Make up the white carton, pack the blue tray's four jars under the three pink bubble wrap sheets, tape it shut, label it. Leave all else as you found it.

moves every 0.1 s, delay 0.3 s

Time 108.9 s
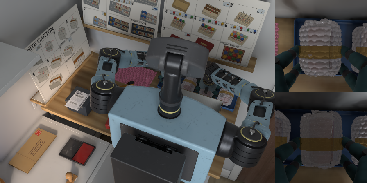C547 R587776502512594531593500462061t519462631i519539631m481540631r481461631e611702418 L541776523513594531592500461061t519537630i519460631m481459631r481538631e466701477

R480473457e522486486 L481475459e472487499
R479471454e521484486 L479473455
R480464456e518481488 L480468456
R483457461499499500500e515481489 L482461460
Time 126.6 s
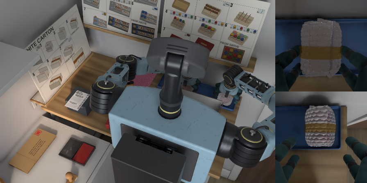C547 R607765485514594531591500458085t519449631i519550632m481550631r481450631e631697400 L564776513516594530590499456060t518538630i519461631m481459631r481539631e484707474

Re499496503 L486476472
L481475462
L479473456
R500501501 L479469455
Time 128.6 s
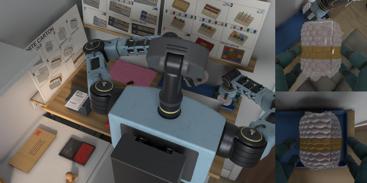C547 R610777492514594531590500457085t519449631i519550632m481550631r481450631e625701406 L556719470552585503529485406060t518538630i519461631m481459631r481539631e455690478

L486520444512535509500
L494505450510529514500
L504489458508520519500
L511488467506512520500
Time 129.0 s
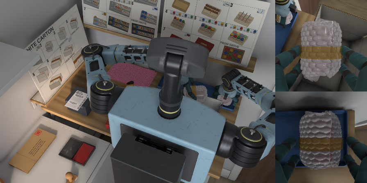C547 R609777492514594531590500457085t519449631i519550632m481550631r481450631e625701406 L552728450547587487479497402060t518538630i519461631m481459631r481539631e454695477

L515502476504506517500
L513528482502503512500
L510552487500501506500
L506566490498500502500
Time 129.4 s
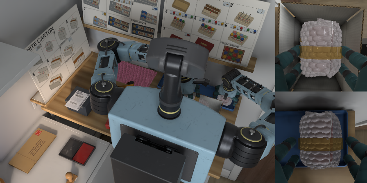C547 R610777492514594531590500457085t519449631i519550632m481550631r481450631e625701406 L553726439527596487462498408060t518538630i519461631m481459631r481539631e469690479

L503571491498500500500e501533494
L501567492498500500500e498530494
L499561492e498527493
L498552493e498524493
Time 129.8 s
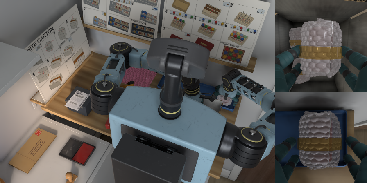C547 R610777492514594531590500457085t519449631i519550632m481550631r481450631e625701406 L557743435518597487461495408060t518538630i519461631m481459631r481539631e480694478

L497543494499500499500e497520494
L497534496
L497526497
L498518498
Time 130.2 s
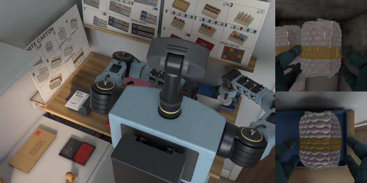C547 R610777492514594531590500457085t519449631i519550632m481550631r481450631e625701406 L557764432517597485461493408060t518538630i519461631m481459631r481539631e480704475

L498512498
L499507499
hold
hold
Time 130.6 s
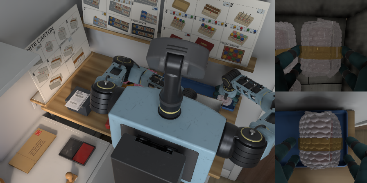C547 R610777492514594531590500457085t519449631i519550632m481550631r481450631e625701406 L556773431518597484460492408060t518538630i519461631m481459631r481539631e479709474

hold
Rt500512500i500489500m500488500r500511500 Lt500482498i500529494m500530494r500471494
Lt500499500i500499500m500499500r500499500
Rt500512500i500490500m500489500r500511500 Lt500502500i500498500m500498500r500502500
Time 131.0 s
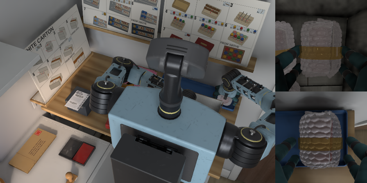C547 R609777492514594531590500457085t519449631i519550632m481550631r481450631e625701406 L556774431518597484460493408061t518538630i519461631m481459631r481539631e479710474

Rt500512500i500490500m500489500r500511500 Lt500504500i500496500m500496500r500504500
Rt500506500m500491500r500508500 Lt500507500i500494500m500494500r500506500
Rt500519497i500470494m500469494r500529494 Lt500507500i500494500m500493500r500506500
Rt500532491i500451482m500450482r500547483 Lt500504500i500497500m500492499r500503500
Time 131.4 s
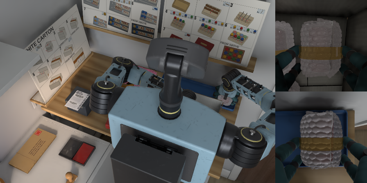C547 R609777492514594531590500457065t519460631i519542632m481542631r481459631e625701406 L556774431518597484461493408066t518540631i519458631m481457631r481541631e479710474

Rt500536488i500446477m500445477r500553478 Lt500501500m500493499
L500498500m500494499
L500496500m500495499
L500489501
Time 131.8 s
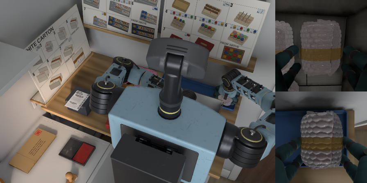C547 R610777492514594531590500457061t519463631i519540631m481541631r481461631e625701406 L556774431518597485461493408077t518547631i519453631m481453631r481546631e479710474

L500480502
L499467504
L496454506501500500500
L493442508502500500500m500502500e493472510
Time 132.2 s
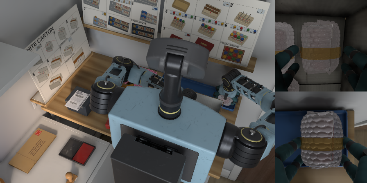C547 R610777492514594531590500457060t519463630i519540631m481541631r481461631e625701406 L556772432518597484461493408077t518547631i519453631m481450631r481546631e479709474

L489432510502500500500m500505501e492465510
R499498498 L487426511503501499500m500506501e488462510
R499496497 L485423512503503499500
R497491494 L483426512504508498500
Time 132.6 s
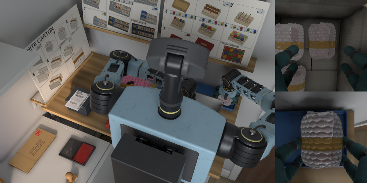C547 R610777492514594531590500457060t519463630i519540631m481541631r481461631e625701406 L555756434519597486461494408077t518547631i519453631m481449630r481546631e477703476

R495484489 L481431511505517496500
R491478481 L479437511508527493500
R486475470 L477442511510536491500
R482474461e518486480 L475446512511541490500
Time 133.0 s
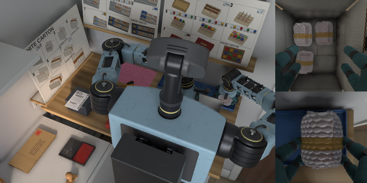C547 R609775491514594531590500457060t519463630i519540631m481541631r481461631e626701405 L550730439521597489456499410077t518547631i519453631m481454631r481546631e473690479

R479472456 L475448512511543490500
R479467456 L475448512511544490500
R481460460 L476448512512545490500
R484452465499498501500 L476449513512545490500
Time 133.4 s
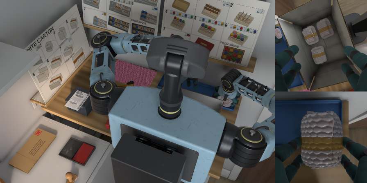C547 R604767481514594531590500457060t519463630i519540631m481541631r481461631e632697399 L543710443527596490424515437077t518547631i519453631m481454631r481546631e464683479

R486444470499495500500e511476483 L476451513512544490500
R488437474499490500500 L476464516510539491500
R489431477499485500500 L476484521508533492500
R490433487499479500500 L477511529505525494500
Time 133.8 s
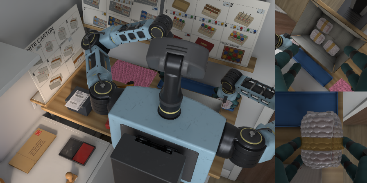C547 R598752467514594532591501458060t519463630i519540631m481541631r481461631e637692391 L534692448534593487406532486077t518547631i519453631m481454631r481546631e455680478

R491441501501474499500 L478537536502518497500
R488455515501469499500 L478555540500512499500e459531482
R482468523501466499500 L478564542499509499500
R470477515499465501500e491491520 L478566543500508499500
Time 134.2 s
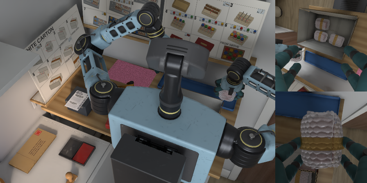C547 R595730461508594534597501476060t519463630i519540631m481541631r481461631e640683385 L527688455537591482412541525077t518547631i519453631m481454631r481546631e448683476

R457480497496467502500 L478567542500508499500
R447479478492469504500 L478567542500507500500
R440478466489470504500 L478567541500507500500
R437479461487471504500 L479567542500507499500
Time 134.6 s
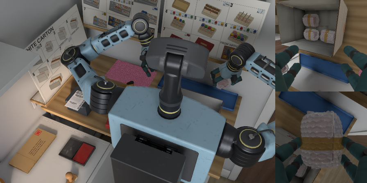C547 R587719467494594534599500516060t519463630i519540631m481541631r481461631e639679389 L520709470536590476416543534077t518547631i519453631m481454631r481546631e434693469

R436480459487471504500 L479567542500508499500
R440485462489470503500e478492530 L478566543501507499500
R446494466493468501500e478495528 L477563543503506500500
R454509473499467499500e481501524 L472551543507503503500
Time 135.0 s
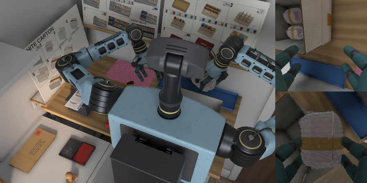C547 R563711454479597515584510553060t519463630i519540631m481541631r481461631e633675399 L512735487535589470421545542077t518547631i519453631m481454631r481546631e428700464

R463525480505467497500 L466533544514499506500
R472541486508471497500 L459512545522495509500
R479553491508477498500 L452493547529490512500
R484564494505486500500 L451485548532488513500
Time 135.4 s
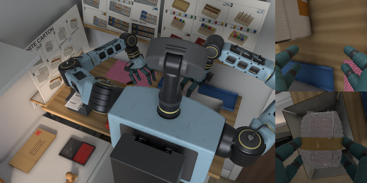C547 R548711445477597503562512578060t519463630i519540631m481541631r481461631e627674407 L504752500533590471424543548077t518547631i519453631m481454631r481546631e429704463

R487572496501493501500 L455486548531487513500
R489575496 L468500547526490510500
R491573496499500501500e493534503 L484518545518493507500e507505505
R494568495499500501500e494529501 L497530538511496504500
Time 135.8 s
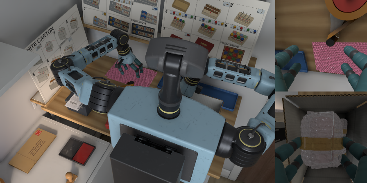C547 R540730443478598505540504592060t519463630i519540631m481541631r481461631e623681412 L487751518522597505414517549077t518547631i519453631m481454631r481546631e423699460

R496562494 L504531528
R498554493499500501500 L506523516
R498544493
R499534494 L502504501
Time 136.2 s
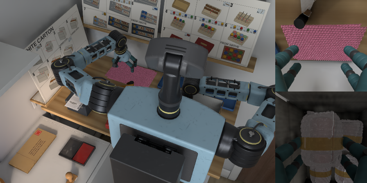C547 R537755442478597502539507592060t519463630i519540631m481541631r481461631e620693413 L481757533513596525410501544077t518547631i519453631m481454631r481546631e424700460

R500526495
R500518496
R501513498
R500507498
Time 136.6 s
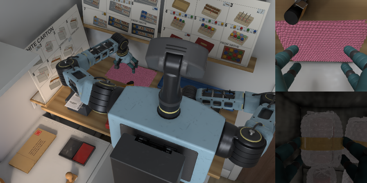C547 R536770441477597501538508592060t519463630i519540631m481541631r481461631e618701413 L483762536513596526410500543077t518547631i519453631m481454631r481546631e427703462

hold
hold
hold
R500499499500500500500
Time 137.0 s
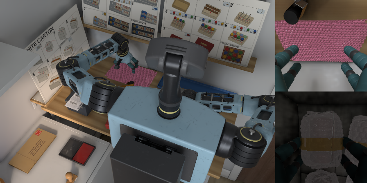C547 R536774440477597502539507592060t519463630i519540631m481541631r481461631e618704412 L483762536513596527410500543077t518547631i519453631m481454631r481546631e427703462

hold
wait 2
Rt499529492i501453483m501452482r501545483 L501506503t500495500i500504500m500503500r500497500
Rt500513498i500479497m500478497r500521497 L501516509t500487500i500512500m500511500r500488500
R501498499t500499500i500501500m500501500r500499500 L502529517500501501500t500487500i500512500m500511500
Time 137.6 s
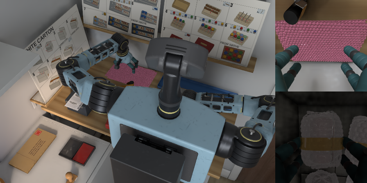C547 R536774440476597502539507592060t519463630i519540631m481541631r481461631e618704412 L483762537513596527410500543077t518547631i519453631m481454631r481546631e427703462

R501495500t500497500i500503500m500503500r500497500 L503536521500502501500t500493500i500512500m500511500r500488500
R502486501t500496500i500504500m500504500r500496500 L503536518t500495500i500505500m500505500r500495500
R503475501t500492500i500507500m500506500r500493500 L502531513501501500500i500504500m500505500r500496500
R506461501t500493501i500504500m500506500 L501524507t500494500i500508499m500509499r500491499
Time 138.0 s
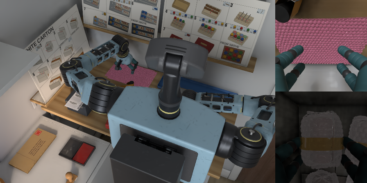C547 R536773440477597502539507592065t519461630i519542631m481543631r481459631e618704412 L483770542513596526410500544053t518534631i519465631m481464631r481535631e433707465

R509449500501500499500t500496501i500501500m500502500r500497500 L501518503t500499500i500501500m500501500r500499500
R513437499m500499500e514467496 L501513500i500501500m500501500r500499500
R516429498502500499500 L501508500i500498500m500498500r500502500
R518426498502500499500 L501505499
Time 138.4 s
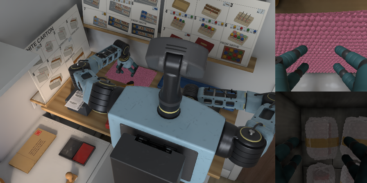C547 R537762441477597503539507592077t519454631i519547631m481548631r481453631e621698411 L484780546513596526411500545043t518530631i519471631m481471631r481529631e439711466

R517430499502500499500 Li500497501
R514443499501500499500 Lt500501501
R510459500 Li500496501
R506477499500500499500 Li500495501
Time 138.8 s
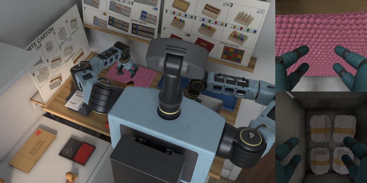C547 R542740441478597506539504592076t519454631i519546631m481547631r481453631e625689409 L484781546513596526411500545043t518531631i519471630m481469631r481531631e440711467

R503490500
hold
Lt500502501i500494502
hold
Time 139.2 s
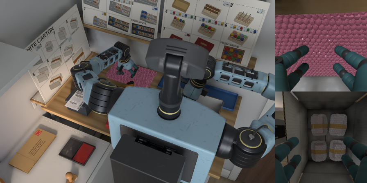C547 R546727441478597507539502592076t519454631i519546631m481547631r481453631e627682407 L484781546513596526411500545043t518531631i519471630m481469631r481531631e440711467

Li500494502
Li500493501
R500500501 Lt500502500i500493501
hold
R500500501 Li500493501
Li500492501
hold
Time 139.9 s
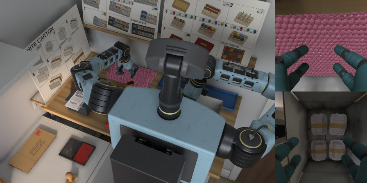C547 R546726441479597506539502592076t519454631i519546631m481547631r481453631e627681407 L484781546513596526411499545044t518531631i519470631m481469631r481531631e440711467

hold
Re500508501 Li500492501
Re497526503 Lt501503500i500491501
Re492542505
Re488553505
Re483555504
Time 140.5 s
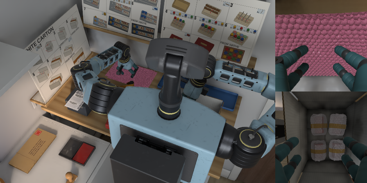C547 R546726441479597507539502592076t519454631i519546631m481547631r481453631e627682407 L484781546513596526411500545044t518531631i519470631m481469631r481531631e440711467

Re478556503 Lt500503501
Re472554502 Li500491501
Re468552501
Re472540500
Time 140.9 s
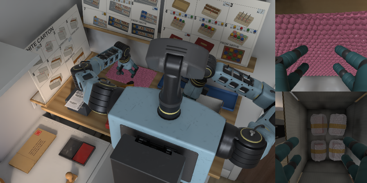C547 R546726441478597506539503592076t519454631i519546631m481547631r481453631e624698409 L484781546513596526411500545045t519531631i519470631m481469631r481531631e440711467

hold
Lt499503501
Li500491501
hold
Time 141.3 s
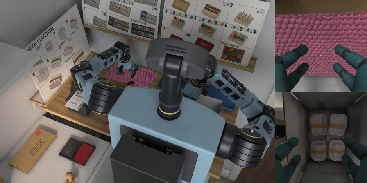C547 R546726441478597506539503592076t519454631i519546631m481547631r481453631e614715409 L484781546513596526411500545045t519531631i519469631m481469631r481531631e440711467

hold
Lt500504500
R503502500501499502500t500512500i500489500m500488500r500511500 Lt500496500i500502501m500505500r500495500
R509504501503499507500e519501482 Lt501495500i500504500
R518510503506498516500t500511500i500489500m500489500r500511500e537503460 Li500505500m500505500r500495500
R529515506510496525500i500495500m500495500r500510500e547511433 Lt500495500m500505500r500495500
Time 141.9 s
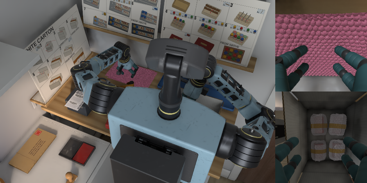C547 R546726441479597507539502592075t519454631i519546631m481546631r481454631e613717409 L484781546513596526411500545045t518531631i519469631m481469631r481531631e440711467

R537517504513495531500t500505500i500495500m500495500r500505500 Lt500495500i500505500m500505500r500495500
R541514498513494532500t500501500i500499500m500499500r500501500 Lt500495500i500501500m500505500r500495500
R540503485511493527500t500508499i500488498m500488498r500510498 Lt500495500m500505500r500495500
R536488470506491519500t500501500i500497500m500497500r500502500 Lt500495500i500499500m500505500r500495500
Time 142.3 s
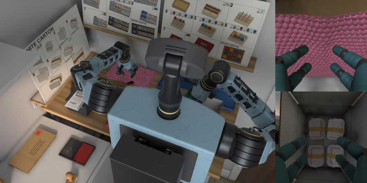C547 R554730443454588514534503594051t519467631i519534632m481534631r481468632e626721390 L484781546513596526411500545039t518526631i519471631m481476631r481524631e440711467

R531474455502489511500t500507499i500489498m500489498r500512498 Lt500495500m500505500r500495500
R528464445499488506500t500498500i500502500m500502500r500498500 Lt500495500m500505500r500495500
R527462442498488504500 Lt501495500m500505500r500495500
R527466444498490505500e507465447 Lt501495500m500505500r500495500
